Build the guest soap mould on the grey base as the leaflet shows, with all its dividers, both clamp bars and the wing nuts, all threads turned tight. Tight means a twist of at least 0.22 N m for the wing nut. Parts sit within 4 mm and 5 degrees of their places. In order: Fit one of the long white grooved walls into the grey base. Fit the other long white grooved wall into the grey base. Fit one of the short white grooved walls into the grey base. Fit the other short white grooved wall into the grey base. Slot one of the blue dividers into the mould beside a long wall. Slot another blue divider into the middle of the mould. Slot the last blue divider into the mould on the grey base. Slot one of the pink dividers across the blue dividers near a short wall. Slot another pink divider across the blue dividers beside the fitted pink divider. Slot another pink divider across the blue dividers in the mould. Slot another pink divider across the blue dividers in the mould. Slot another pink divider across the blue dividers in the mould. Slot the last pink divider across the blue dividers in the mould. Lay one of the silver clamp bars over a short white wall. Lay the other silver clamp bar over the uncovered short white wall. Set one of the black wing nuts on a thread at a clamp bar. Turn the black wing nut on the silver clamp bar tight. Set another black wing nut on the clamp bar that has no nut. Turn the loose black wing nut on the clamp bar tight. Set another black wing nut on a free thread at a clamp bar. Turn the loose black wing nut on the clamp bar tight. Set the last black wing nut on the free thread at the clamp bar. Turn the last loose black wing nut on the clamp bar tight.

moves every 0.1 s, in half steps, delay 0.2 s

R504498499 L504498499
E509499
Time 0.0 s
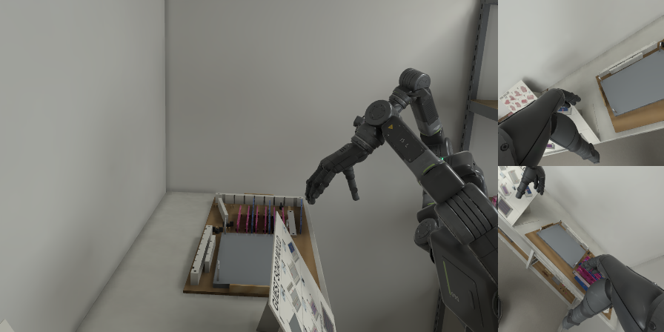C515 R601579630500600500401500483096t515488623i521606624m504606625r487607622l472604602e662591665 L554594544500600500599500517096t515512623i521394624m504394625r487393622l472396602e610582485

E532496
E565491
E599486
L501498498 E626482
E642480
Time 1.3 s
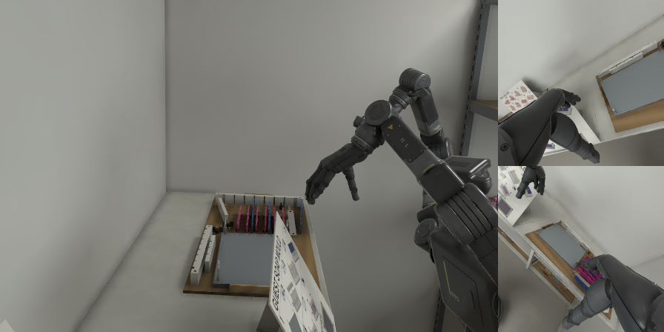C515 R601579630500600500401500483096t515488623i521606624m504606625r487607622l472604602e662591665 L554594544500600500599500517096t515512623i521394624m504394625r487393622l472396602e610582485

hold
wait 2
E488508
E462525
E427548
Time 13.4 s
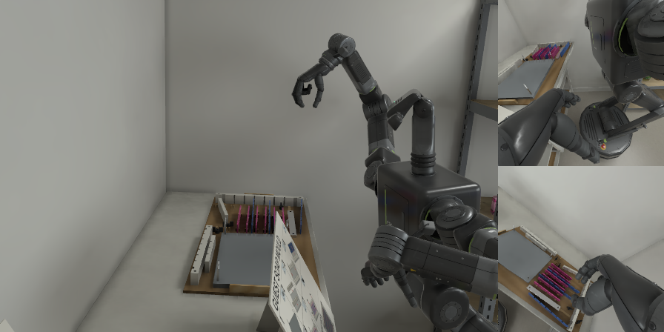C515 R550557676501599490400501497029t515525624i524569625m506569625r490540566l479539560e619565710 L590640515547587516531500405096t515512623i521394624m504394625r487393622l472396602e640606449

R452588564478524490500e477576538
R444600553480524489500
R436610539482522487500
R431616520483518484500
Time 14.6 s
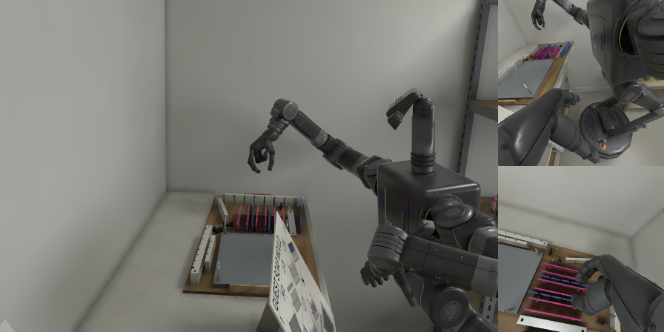C515 R514615675517591463406527521029t515525624i524569625m506569625r490540566l479539560e589608720 L590640515548587515531500405096t515512623i521394624m504394625r487393622l472396602e640605449

R456540369517488508500e403504444
R468532372518488512500e413496444
R476524380518488513500e424488445
R485516390519486515500e432478443
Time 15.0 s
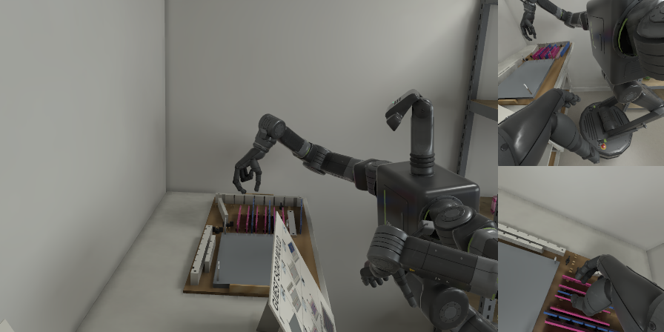C515 R503626651518595474404523516029t515525624i524569625m506569625r490540566l479539560e569612711 L590640515548587515531500405096t515512623i521394624m504394625r487393622l472396602e640606449

R490510401519488515500e441472446
R496506414517488516500e450470448
R498504428515490516500e457476452
R501500439513490515500e468474461
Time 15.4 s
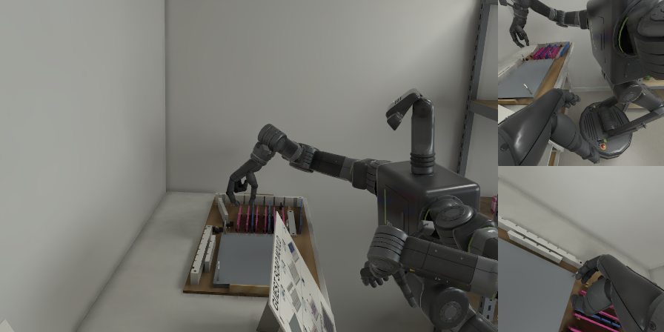C515 R499629630510599489401512510029t515525624i524569625m506569625r490540566l479539560e554608700 L590640515548587515531500405096t515512623i521394624m504394625r487393622l472396602e640606449

R501500452510492514500e476474467
R501498466507494510500
R502500479506496507500
hold
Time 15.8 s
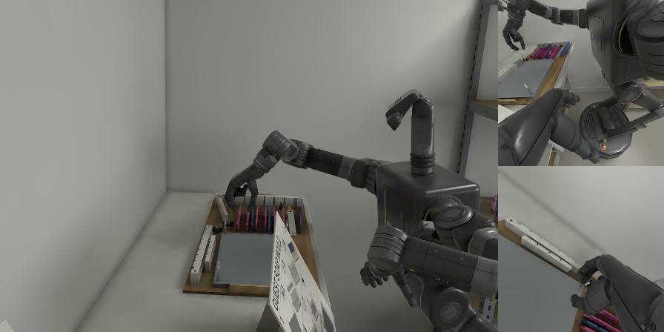C515 R498630619501600498400501505029t515525624i524569625m506569625r490540566l479539560e547603692 L590640515548587515531500405096t515512623i521394624m504394625r487393622l472396602e640606449

R501498498
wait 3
L501498502
R505498503
R505498505
hold
